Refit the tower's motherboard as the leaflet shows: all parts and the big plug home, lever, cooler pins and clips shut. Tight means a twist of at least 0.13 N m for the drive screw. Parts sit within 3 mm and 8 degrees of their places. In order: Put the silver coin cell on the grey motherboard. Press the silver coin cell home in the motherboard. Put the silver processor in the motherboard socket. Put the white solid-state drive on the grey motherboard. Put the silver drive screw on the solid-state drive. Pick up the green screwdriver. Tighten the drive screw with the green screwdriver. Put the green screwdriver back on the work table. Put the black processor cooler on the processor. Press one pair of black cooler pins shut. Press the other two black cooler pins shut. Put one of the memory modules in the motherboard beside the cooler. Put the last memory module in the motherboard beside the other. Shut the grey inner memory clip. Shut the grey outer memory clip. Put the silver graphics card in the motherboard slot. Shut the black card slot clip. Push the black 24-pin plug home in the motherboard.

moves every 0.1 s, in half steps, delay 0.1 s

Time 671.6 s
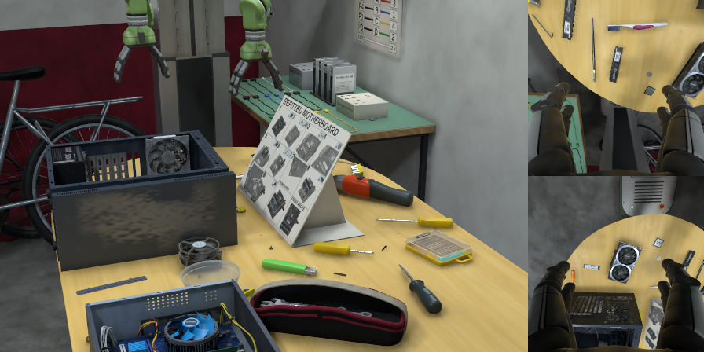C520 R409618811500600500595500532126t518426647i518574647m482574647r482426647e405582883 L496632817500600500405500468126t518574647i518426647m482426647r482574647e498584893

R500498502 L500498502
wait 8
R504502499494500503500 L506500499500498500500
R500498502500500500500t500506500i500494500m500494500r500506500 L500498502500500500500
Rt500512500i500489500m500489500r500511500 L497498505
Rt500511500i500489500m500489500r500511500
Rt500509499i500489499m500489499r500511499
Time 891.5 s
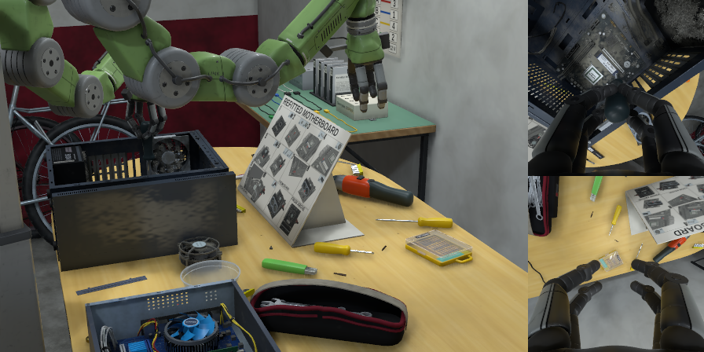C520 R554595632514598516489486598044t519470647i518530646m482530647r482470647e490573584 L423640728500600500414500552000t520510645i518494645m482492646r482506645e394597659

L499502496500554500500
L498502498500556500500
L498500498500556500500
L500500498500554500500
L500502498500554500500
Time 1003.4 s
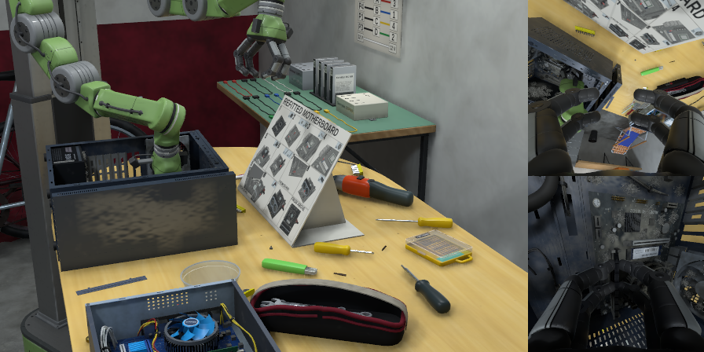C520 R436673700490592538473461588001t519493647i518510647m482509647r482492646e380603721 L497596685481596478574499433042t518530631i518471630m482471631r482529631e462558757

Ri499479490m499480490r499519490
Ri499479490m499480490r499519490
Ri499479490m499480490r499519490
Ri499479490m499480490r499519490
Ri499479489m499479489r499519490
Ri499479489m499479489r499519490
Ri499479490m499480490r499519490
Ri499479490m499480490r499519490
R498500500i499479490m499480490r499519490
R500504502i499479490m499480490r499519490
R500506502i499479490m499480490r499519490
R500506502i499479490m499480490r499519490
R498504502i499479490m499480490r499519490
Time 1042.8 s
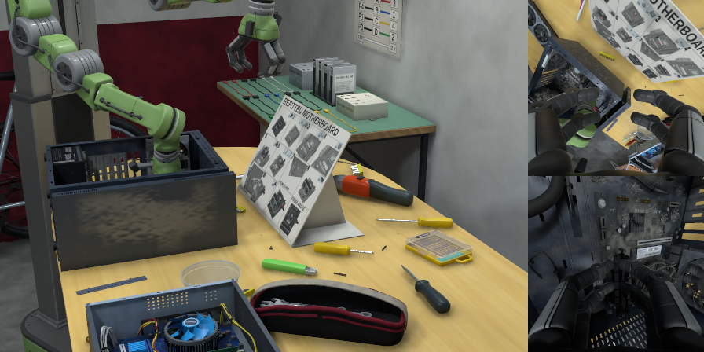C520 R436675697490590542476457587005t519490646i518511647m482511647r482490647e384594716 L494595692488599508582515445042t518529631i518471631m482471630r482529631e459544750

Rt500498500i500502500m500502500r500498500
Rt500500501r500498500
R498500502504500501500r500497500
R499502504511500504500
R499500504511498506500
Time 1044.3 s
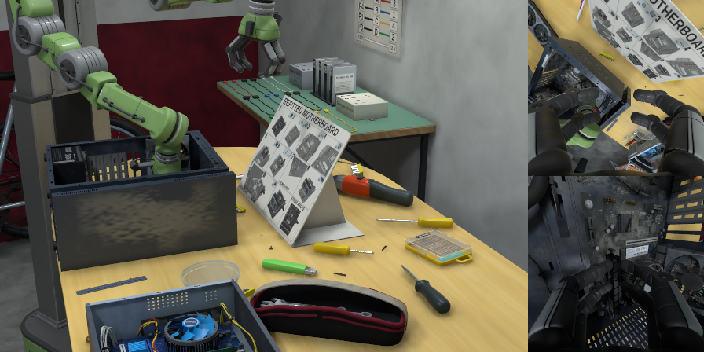C520 R436672700486585551477447582010t519488646i518514647m482514647r482486647e387592713 L495595692488599508582515445042t518529631i518471631m482471630r482529631e459544750

R498488502487500496500
R498482500477500494500
R498480500470500491500t500499500
R498484502477500494500
hold
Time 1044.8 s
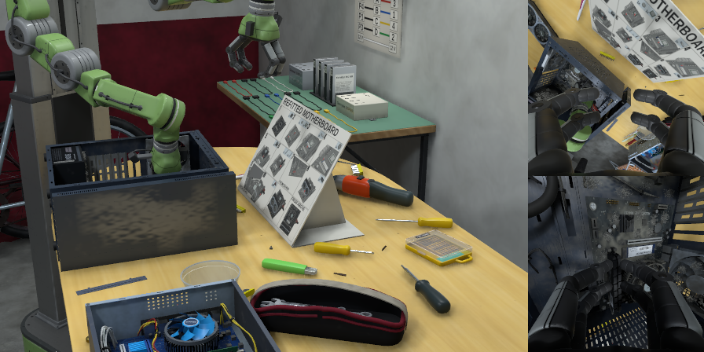C520 R436669699490592537475462589009t519488646i518513647m482514647r482486647e380594720 L495595692488599508582515445042t518529631i518471631m482471630r482529631e459544750

Rt499499500
hold
hold
R498498502
hold
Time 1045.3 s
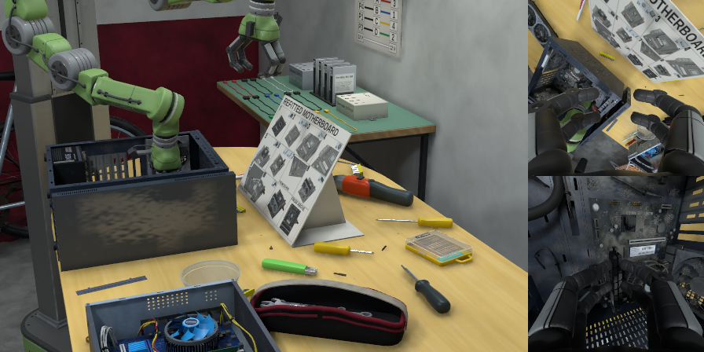C520 R436669699490594533474465590011t518487647i518513647m482514647r482486647e379595722 L495595692488599508582515445042t518529631i518471631m482471630r482529631e459544750

hold
R509498505487500496500t500501500i500498500m500498500r500502500
R522498508476500492500t500505500i500494500m500494500r500506500
R527500514472500491500
R529500513474502490500t500505500i500494499m500494499r500507499
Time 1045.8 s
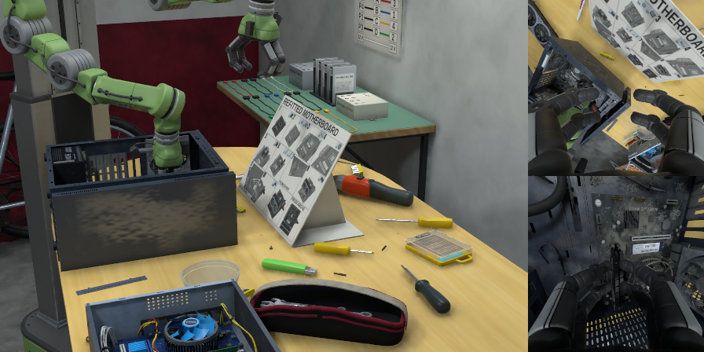C520 R437669700492596527474472592009t518487647i518513647m482513647r482487647e377596725 L494595692488599508582515445042t518529631i518471631m482471630r482529631e459544750

R524500512483502493500t500505500i500495499m500494499r500506499
R518504509489500496500t500502499i500495498m500495498r500505498
R511508504t500511495i500484492m500484492r500516492
R502510502t500513493i500479489m500480489r500521489
R500506502t500506497i500490496m500490496r500510496
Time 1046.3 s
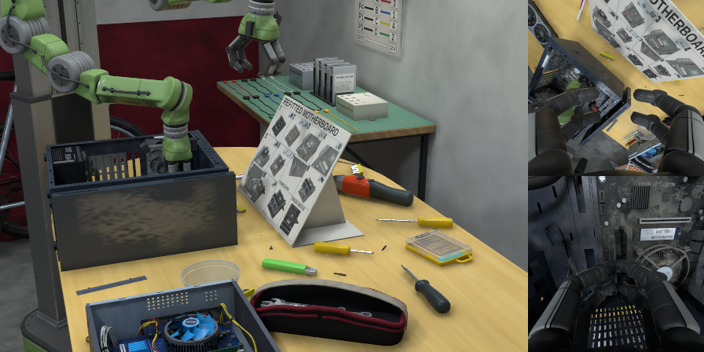C520 R444670702498599510473490596000t518494646i518506646m482506646r482494646e376598729 L494595692488599508582515445042t518529631i518471631m482471630r482529631e459544750

R500504502t500503499i500495499m500495499r500505499
R503502504t500502499i500496499m500496498r500504498
R503502506i500497499
hold
Rt500503498
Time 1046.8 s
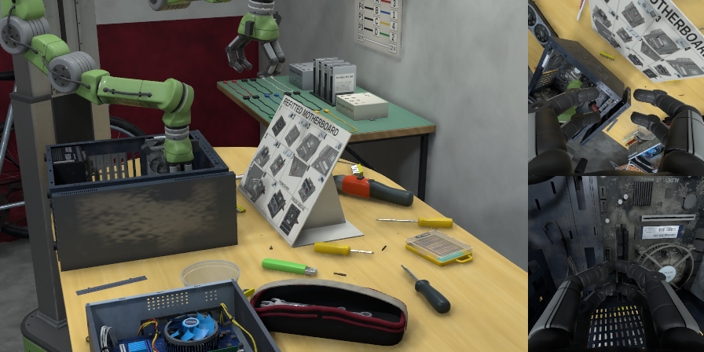C520 R445671702498599510473490596000t518492647i518504646m482506646r482494647e377598729 L494594692488599508582515444042t518529631i518471631m482471630r482529631e459545750

R496502503
R492502501r500504498
hold
Rm500496499
Rt500503499i500498499
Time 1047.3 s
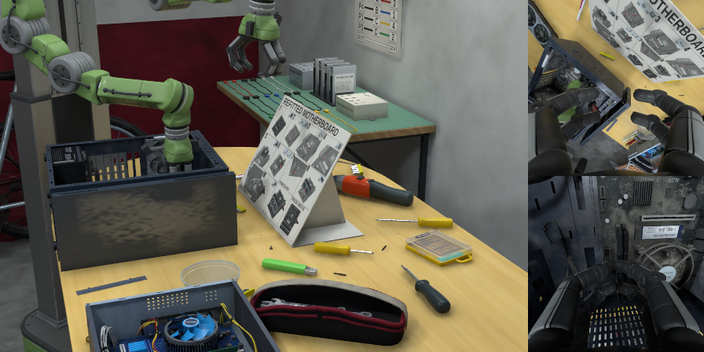C520 R445671702498599510473490596000t518492646i518505646m482506646r482494646e377598729 L495595692488599508582515445042t518529631i518471631m482471630r482529631e459544750

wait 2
R496504503r500504498
R496510503
R496516503t500502498m500497498
R494520503
R494526501m500497499
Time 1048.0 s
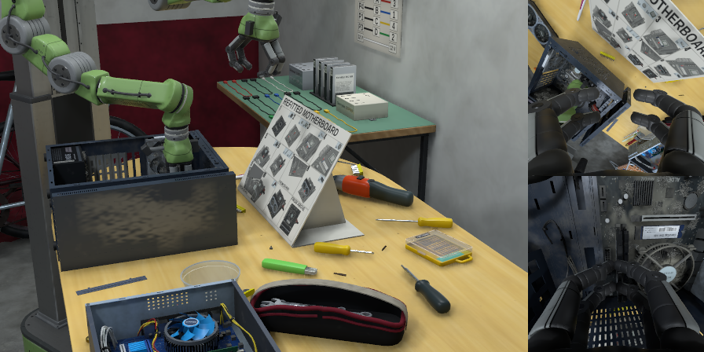C520 R445671702499599510473490596000t518492646i518504645m482506645r482493646e377598729 L494594692488599508582515444042t518529631i518471631m482471630r482529631e459544750

R496530501
R494534501i500500501r500504498
R494536503i500501501m500498501
R494538503t500503499
R494536501
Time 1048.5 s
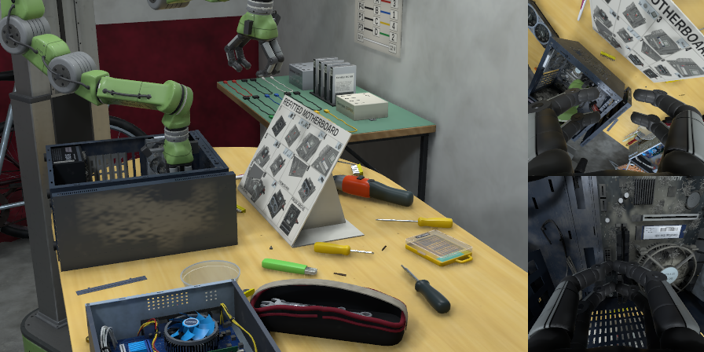C520 R445672702499599510473490596000t518491646i518503643m482505643r482493646e378599728 L494594693488599508582515444042t518529631i518471631m482471630r482529631e460544750

R494534501
Rt500502499r500504498
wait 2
R492532503
hold
R486508500i500501503m500501502
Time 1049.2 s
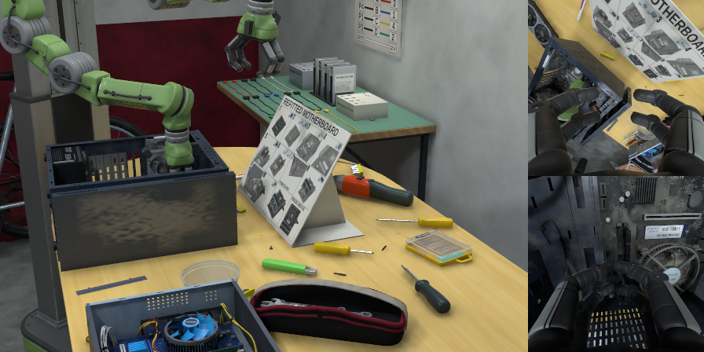C520 R445673701499599510473490596000t518491645i518503642m482504643r482492646e378599728 L494594692488599508582515444042t518529631i518471631m482471630r482529631e460544750

R477472496
R479458496
R490468500r500504499
Rt500512494i500485491m500484491r500517491
R496496503t500499501i500502501m500501501r500499501
